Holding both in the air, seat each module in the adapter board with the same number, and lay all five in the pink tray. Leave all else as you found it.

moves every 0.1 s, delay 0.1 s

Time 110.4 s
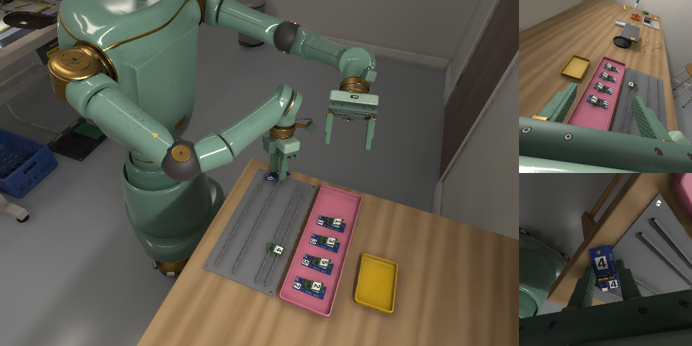C548 R512682409496597475549480415032e456636380 L549639392481546413402500521081e521625499

hold
R499500501500500500497
hold
hold
R499500501500500500496
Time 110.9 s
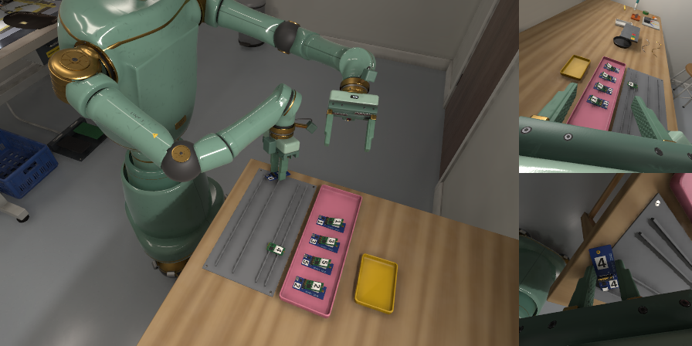C548 R512682409497597475548480415030e455636380 L549639392481546413402500521081e521625499

R499500501500500500508
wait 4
R500496500
R499492499501501500500
R495491492501505499500
R490493484502509499500
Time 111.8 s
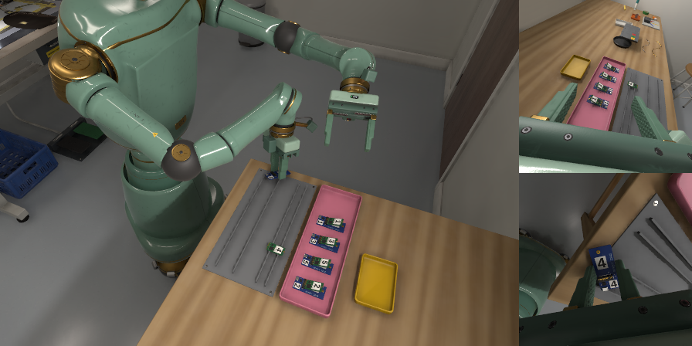C548 R511680408497597476547480414030e455634378 L549639392481546413402500521081e521625499

R485492475503513498500
R482490469504515498500
R479489467505516498500
R478490467504517498500
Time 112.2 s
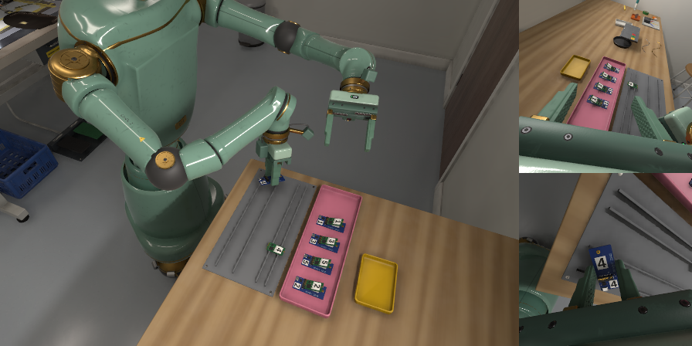C548 R505676397496598481529483406030e446631366 L549638392481546413402500521081e521625499

R477489468504517498500
R478489471504516498500e472495477
R482491483504517498500
R489495499504517498500
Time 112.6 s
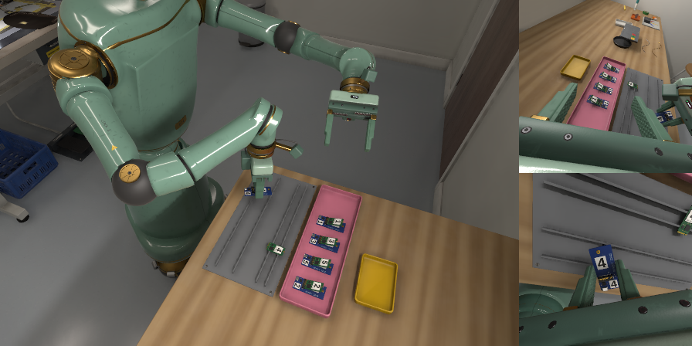C548 R495672384496599489504489401030e434628356 L549639392481546413402500521081e521625499

R503500516504516498500
R516504529504516498500
R523507534504516497500
R523508533504516497500
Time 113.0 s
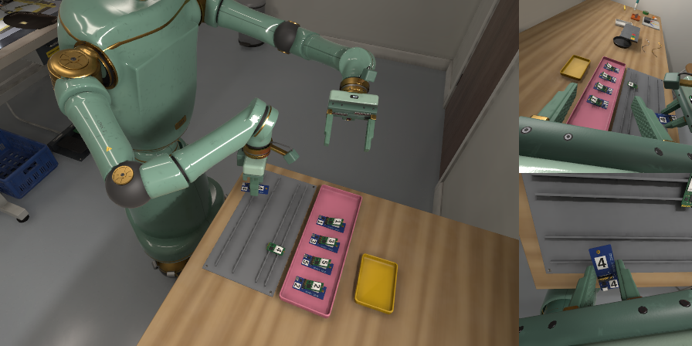C548 R498673392497600496479495402030e439628359 L549639392481546413402500521081e521625499

R518506525504514497500
R512503516503511497500
R505501508502506498500
hold
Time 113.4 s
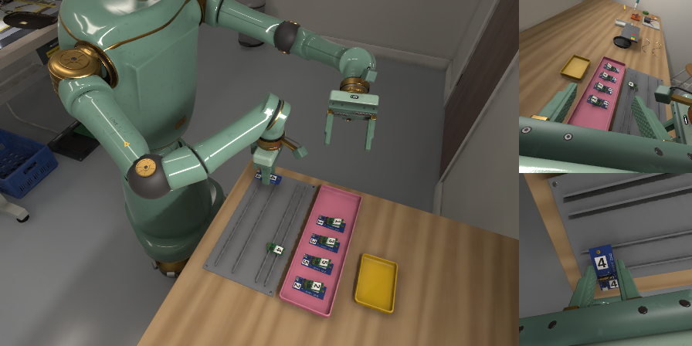C548 R505675401501600501461501408030e444630363 L549638392481546413402500521081e521625499

hold
hold
R500505500
R499511500
